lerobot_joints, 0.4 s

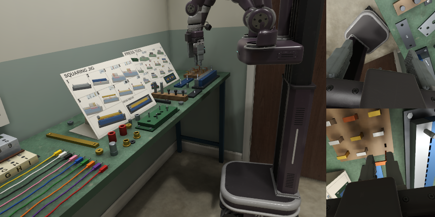R joints 27 35 32 88 -1 26 79, 413 -368 922, -2 0 -100, -97 25 2, 21. L joints -11 11 14 124 1 32 47, 353 129 1062, -1 0 -100, 59 -81 0, 94. Torso joints 790. Base. Camera 168 1292 1263, 29 -88 -37, -96 -28 -8
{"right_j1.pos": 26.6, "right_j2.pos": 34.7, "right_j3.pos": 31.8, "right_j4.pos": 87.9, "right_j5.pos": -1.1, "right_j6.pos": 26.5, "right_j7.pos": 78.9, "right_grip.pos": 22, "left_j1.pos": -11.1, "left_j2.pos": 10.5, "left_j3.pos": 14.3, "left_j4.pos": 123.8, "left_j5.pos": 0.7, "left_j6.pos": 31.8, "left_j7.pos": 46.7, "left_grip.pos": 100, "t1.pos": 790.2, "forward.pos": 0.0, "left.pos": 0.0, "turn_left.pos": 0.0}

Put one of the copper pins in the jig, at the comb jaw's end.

{"right_j1.pos": 17.5, "right_j2.pos": 22.5, "right_j3.pos": 33.4, "right_j4.pos": 98.7, "right_j5.pos": -0.9, "right_j6.pos": 26.1, "right_j7.pos": 87.9, "right_grip.pos": 10, "left_j1.pos": -11.0, "left_j2.pos": 10.6, "left_j3.pos": 14.3, "left_j4.pos": 123.7, "left_j5.pos": 0.7, "left_j6.pos": 31.8, "left_j7.pos": 46.6, "left_grip.pos": 100, "t1.pos": 790.1, "forward.pos": 0.0, "left.pos": 0.0, "turn_left.pos": 0.0}
